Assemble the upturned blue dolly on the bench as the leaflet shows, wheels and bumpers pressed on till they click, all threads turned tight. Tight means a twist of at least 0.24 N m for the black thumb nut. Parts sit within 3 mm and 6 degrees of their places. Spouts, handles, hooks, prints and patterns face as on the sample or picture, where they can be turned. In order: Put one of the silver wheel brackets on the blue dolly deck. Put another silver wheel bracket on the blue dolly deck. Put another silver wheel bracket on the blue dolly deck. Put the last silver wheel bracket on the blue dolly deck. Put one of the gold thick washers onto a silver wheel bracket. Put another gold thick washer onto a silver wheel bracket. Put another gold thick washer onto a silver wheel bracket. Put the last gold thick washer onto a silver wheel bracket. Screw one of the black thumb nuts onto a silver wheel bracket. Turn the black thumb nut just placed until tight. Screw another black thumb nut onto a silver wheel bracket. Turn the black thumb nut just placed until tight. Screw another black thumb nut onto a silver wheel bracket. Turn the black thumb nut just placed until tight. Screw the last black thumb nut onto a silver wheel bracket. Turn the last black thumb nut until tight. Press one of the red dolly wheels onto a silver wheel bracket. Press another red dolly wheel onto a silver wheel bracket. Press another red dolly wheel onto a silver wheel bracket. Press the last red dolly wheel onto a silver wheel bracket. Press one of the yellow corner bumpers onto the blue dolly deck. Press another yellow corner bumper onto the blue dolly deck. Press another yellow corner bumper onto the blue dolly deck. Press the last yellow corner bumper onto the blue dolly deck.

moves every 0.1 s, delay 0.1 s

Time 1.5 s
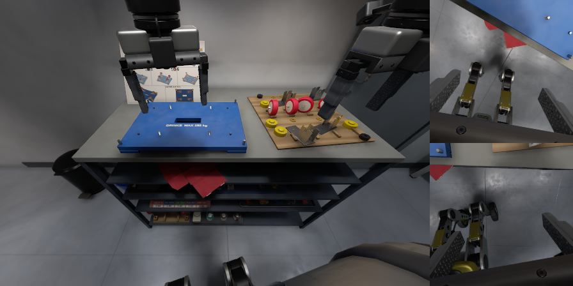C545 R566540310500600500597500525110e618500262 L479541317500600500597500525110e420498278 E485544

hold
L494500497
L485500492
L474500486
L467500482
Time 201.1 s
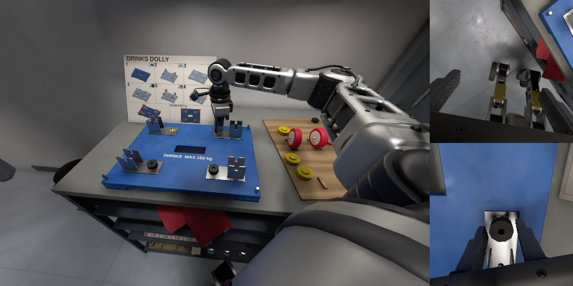C542 R504588363500600500465500594040e569535331 L418542270500600500583500555110e383506210 E466542

R500500500500443500500e501497500
R500500500500443500500
R500500500500444500500
R500500500500444500500
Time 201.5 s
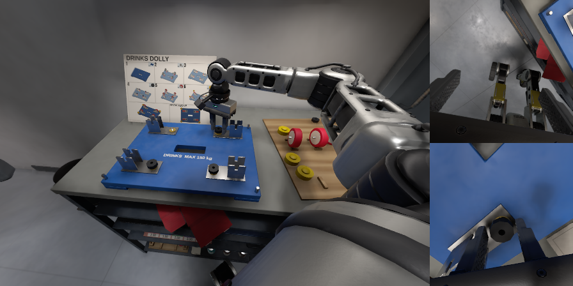C542 R504587363500600500412500547040e569534331 L418542270500600500583500555110e383506210 E466542

R500500500500443500500
R500500500500443500500e501497500
R500500500500443501500
R500500500500447501500
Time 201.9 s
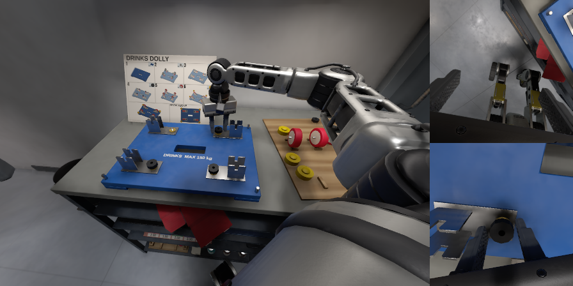C542 R504587363500600500410500457040e569534331 L418542270500600500583500555110e383506210 E466542

R500500499500466500500
hold
hold
R500500500500500500460
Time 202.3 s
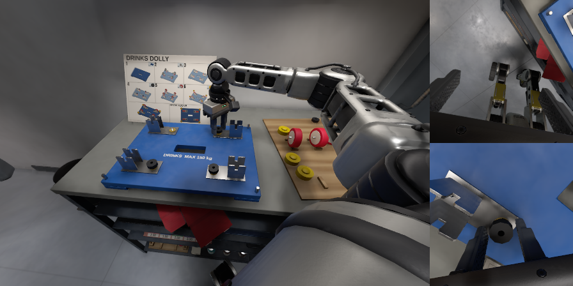C542 R504587363500600500427500432040e569534331 L418541270500600500583500555110e383506210 E466542

hold
hold
hold
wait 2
R500500500500523500500
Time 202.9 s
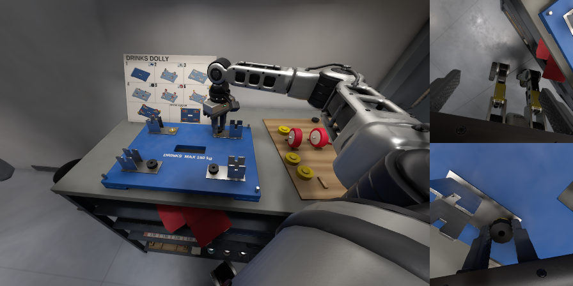C542 R504587363500600500427500432029e569534331 L418541270500600500583500555110e383506210 E466542

R499500500500547500500
R500500500500556500500e501497500
R500500501500556500500
R500500501500557500500
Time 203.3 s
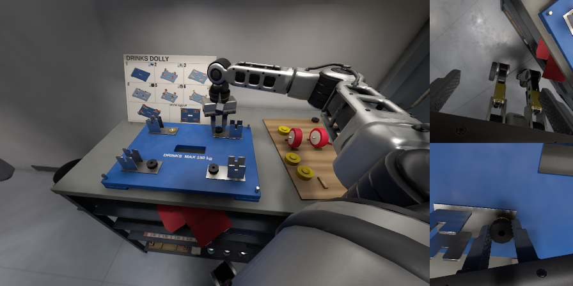C542 R504588363500600500401500488029e569534331 L418542270500600500583500555110e383506210 E466542

R500500501500557500500
R501500501500557500500
R501500501500557500500e501498500
R501500501500557499500
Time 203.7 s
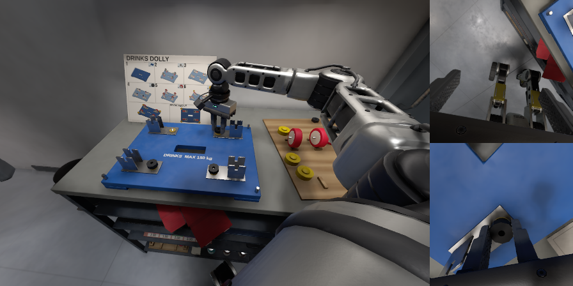C542 R504588363499600500432500573029e569535331 L418542270500600500583500555110e383506210 E466542

R501500501500557499500
R502500501500557500500
R502500500500557500500
R502501500500557499500e501497500
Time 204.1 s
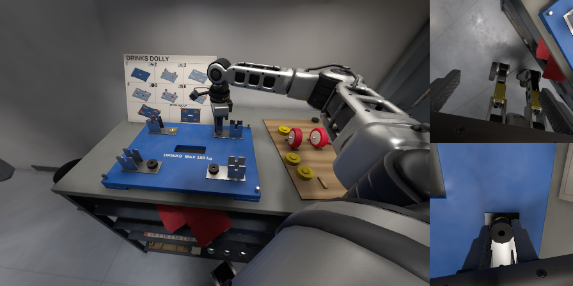C542 R504588363499600500508500600029e569535331 L418542270500600500583500555110e383506210 E466542

R502501500499557499500
R502501500499557500500
R502501499499557500500
R502501499499557500500
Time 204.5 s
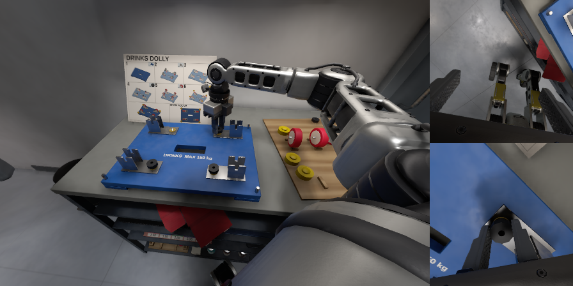C542 R504588363500600500572500569029e569534331 L418542270500600500583500555110e383506210 E466542

R502501499499557500500e501498500
R502501498499557500500
R502501498499557500500
R501501498499557500500
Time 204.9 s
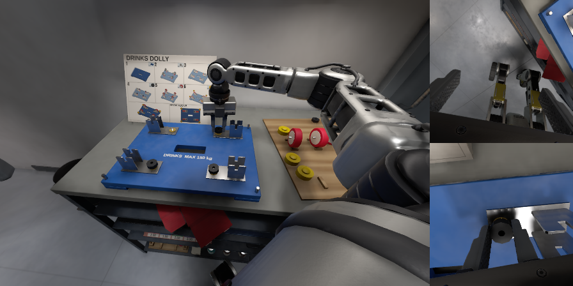C542 R504588363500600500600500492029e569534331 L418542270500600500583500555110e383506210 E466542

R501501498500557500500
R501501498500557500500e501498500
R500501498500556500500
R500501498500556500500
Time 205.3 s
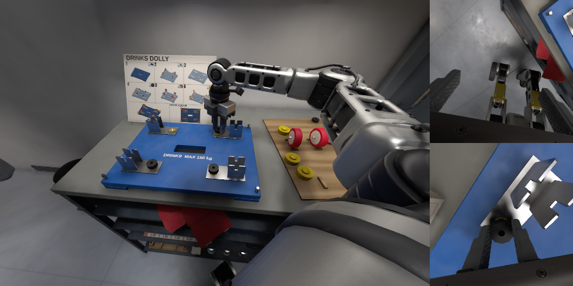C542 R504588363500600500553500415029e569534331 L418542270500600500583500555110e383506210 E466542

R500501498500553500511
R500501499500534500500
R500500499500513500500
hold
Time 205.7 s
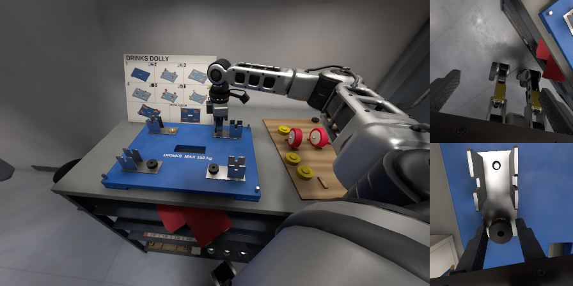C542 R504588363500600500505500400040e569535331 L418542270500600500583500555110e383506210 E466542

R500500500500496500500
R500500500500476500500
R500500500500456500500e501496500
R500500500500446500500
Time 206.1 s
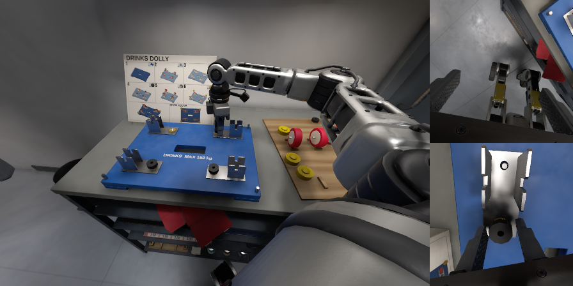C542 R504588363500600500527500404040e569535331 L418541270500600500583500555110e383506210 E466542

R500500501500444501500
R500500500500443500500
R500500500500443500500
R500500500500443500500
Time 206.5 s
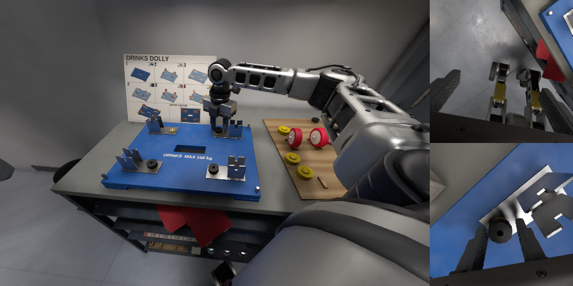C542 R504588363500600500589500455040e569535331 L418541270500600500583500555110e383506210 E466542

R500500500500443500500e501496500
R500500500500443500500
R500499501500443500500
R500500501500443500500
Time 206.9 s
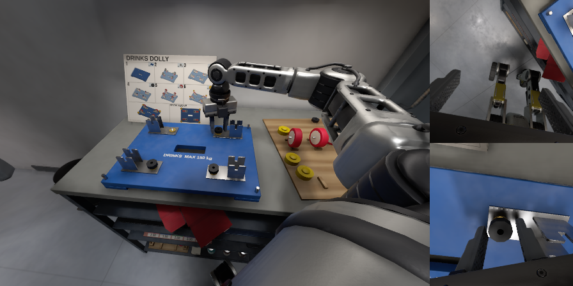C542 R504588363500600500593500536040e569534331 L418541270500600500583500555110e383506210 E466542

R500501500500443500500
R500500500500444500500
R500500500500444500500e499496501
R500500500500443500500
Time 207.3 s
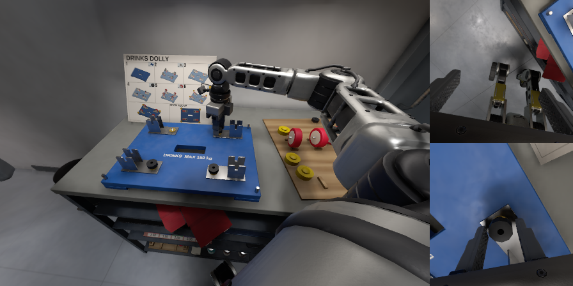C542 R504588363500600500537500593040e569535331 L418542270500600500583500555110e383506210 E466542

R500500500500443500500
R500500500500443500500
R500500500500443500500
R499500500500443500500
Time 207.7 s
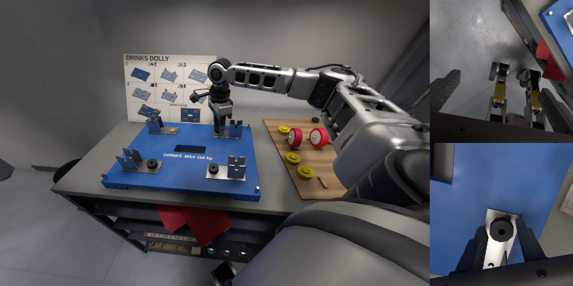C542 R504588363500600499447501584040e569535331 L418541270500600500583500555110e383506210 E466542

R499500500500444500500e500498500
R500500500500444501500
R500500500500443501500
R500500500500443500500
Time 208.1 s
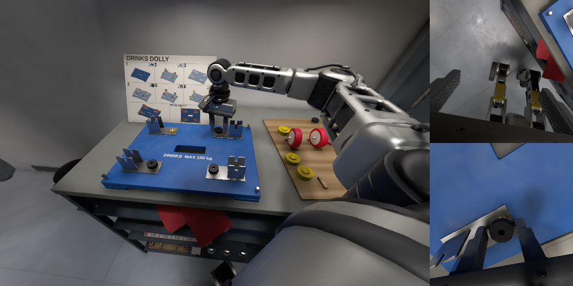C542 R504588363500600499402500518040e569535331 L418542270500600500583500555110e383506210 E466542

R500500500501443500500e501497500
R500500500500443500500
R500500500500447500500
R500500500500467500500
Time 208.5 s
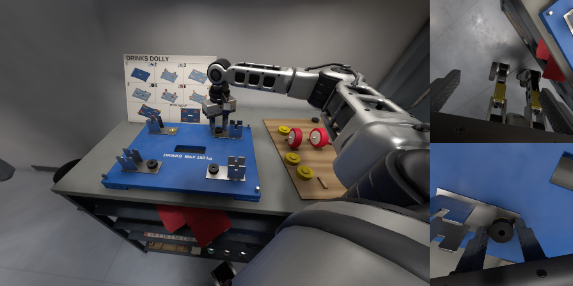C542 R504588363500600500420500440040e569534331 L418542270500600500583500555110e383506210 E466542

R500500499500488500500
R500500500500498500500
R500500500500500500460
hold
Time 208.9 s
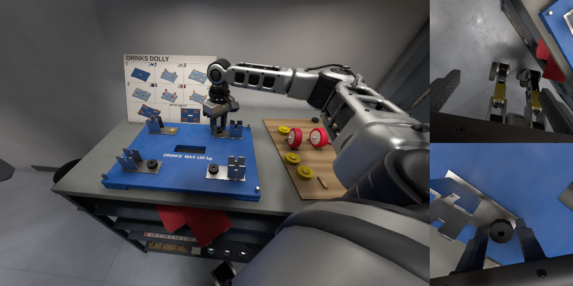C542 R504588363500600500427500432038e569535331 L418542270500600500583500555110e383506210 E466542

hold
hold
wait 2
R500500500500523500500
R500500500500546500500
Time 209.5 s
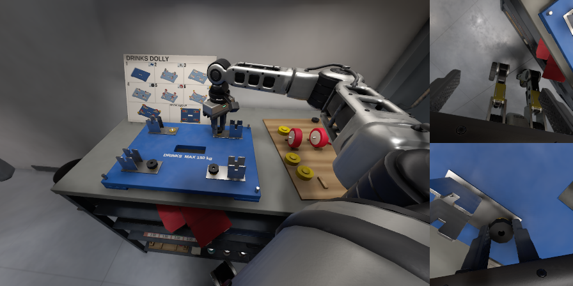C542 R504588363500600500419500441030e569535331 L418542270500600500583500555110e383506210 E466542

R500500500500556500500e501497500
R500500500500557500500
R500500500500557500500
R500500500500557500500
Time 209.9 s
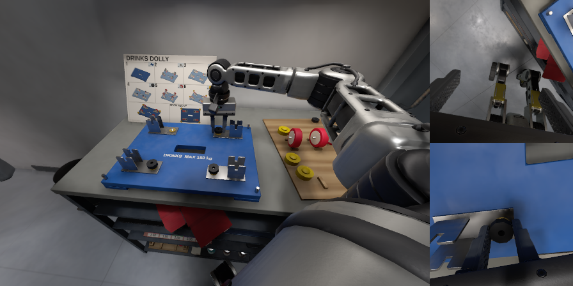C542 R504588363500600500400500510030e569534331 L418542270500600500583500555110e383506210 E466542

R500500500500557500500
R501500500500557500500e501498500
R501500500500557500500
R501500500500557500500
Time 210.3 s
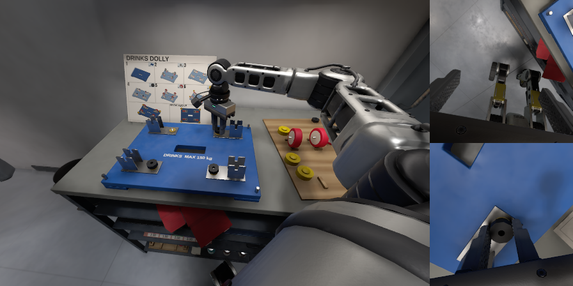C542 R504588363500600500449500586030e569534331 L418542270500600500583500555110e383506210 E466542

R501500500500556500500
R501500500500556500500
R501500500500557500500e501497500
R501500500500557499500
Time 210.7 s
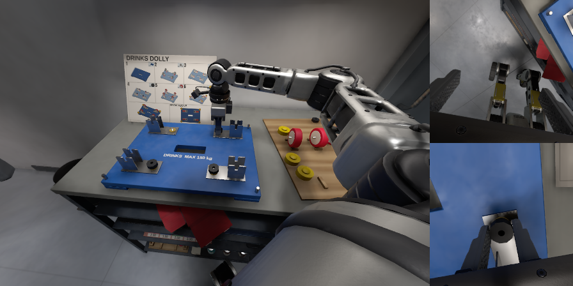C542 R504588363500600500529500596030e569535331 L418542270500600500583500555110e383506210 E466542

R502500500500557499500
R502500500500557500500
R502500500500557500500
R502500499500557500500e501498500
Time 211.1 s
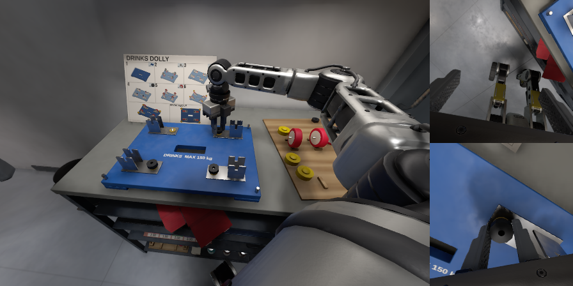C542 R504588363500600500590500543030e569535331 L418542270500600500583500555110e383506210 E466542

R501500499499557500500
R501500499499557500500
R501500499500557500500
R501500499500557500500
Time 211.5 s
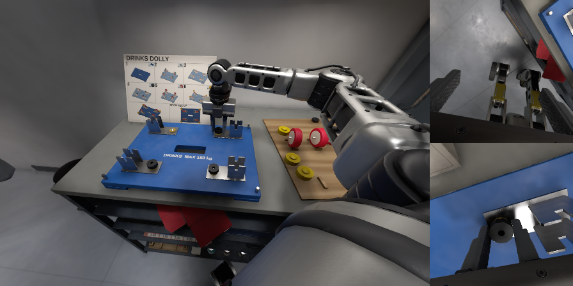C542 R504588363500600500593500462030e569535331 L418542270500600500583500555110e383506210 E466542

R501500499499557500500e501497500
R501500499499557500500
R501500499500557500500
R501500499500553500510
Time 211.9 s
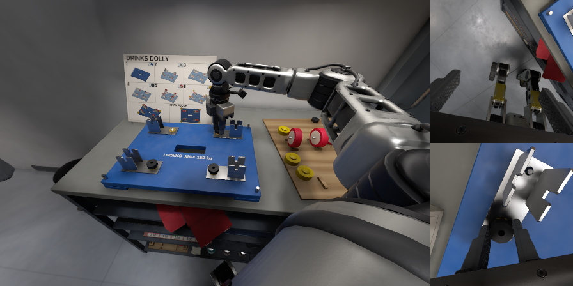C542 R504588363500600500544500410030e569535331 L418542270500600500583500555110e383506210 E466542

R500500499500533500500
R500500499500513500500
hold
R500500500500496500500
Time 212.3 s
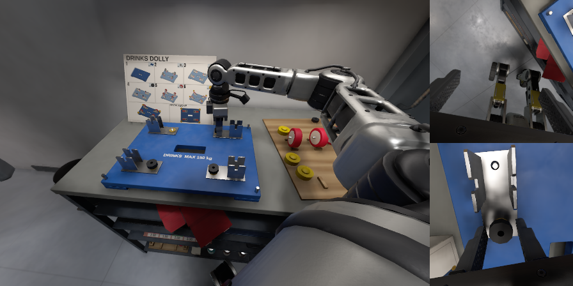C542 R504588363500600500504500400040e569535331 L418542270500600500583500555110e383506210 E466542

R500500500500476500500
R500500500500455500500
R500500500500445500500e501496500
R500500500500444500500
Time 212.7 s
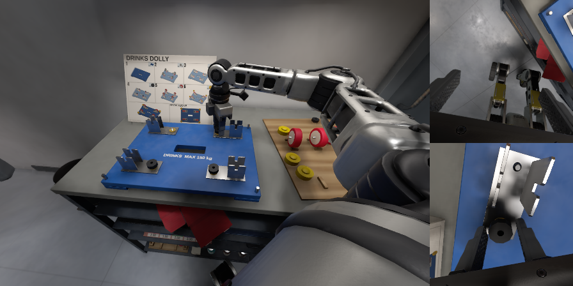C542 R504588363500600500555500417040e569535331 L418542270500600500583500555110e383506210 E466542

R501500500500444500500
R501500500500443500500
R500500501500443500500
R500500501500443500500
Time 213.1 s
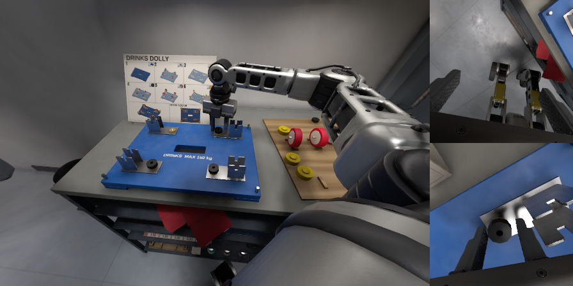C542 R504588363500600500599500484040e569535331 L418541270500600500583500555110e383506210 E466542

R500500500500443500500e498497501
R500500500500444500500
R500500500500444500500
R500501500500443500500
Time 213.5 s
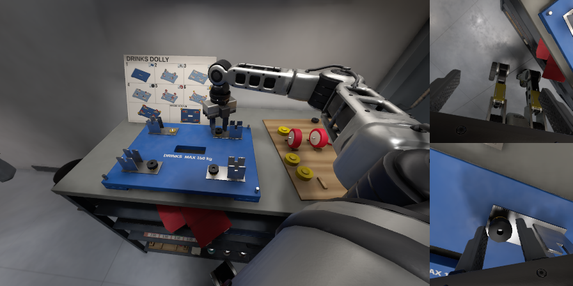C542 R504589363500600500578500562040e569535331 L418542270500600500583500555110e383506210 E466542

R500500500500443500500
R500500500500443500500e499497501
R499500500500443500500
R499499500500443500500
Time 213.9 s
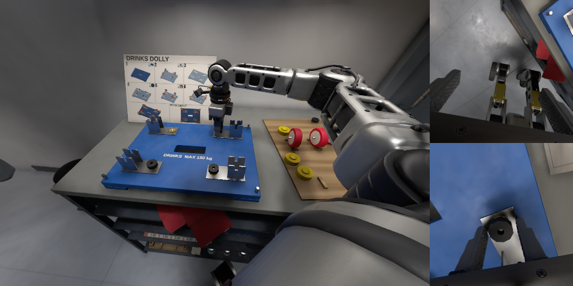C542 R504588363500600499506501600040e569534331 L418541270500600500583500555110e383506210 E466542

R500500500500443500500
R500500500500444500500
R500500500500444500500e500498500
R500500500500443501500
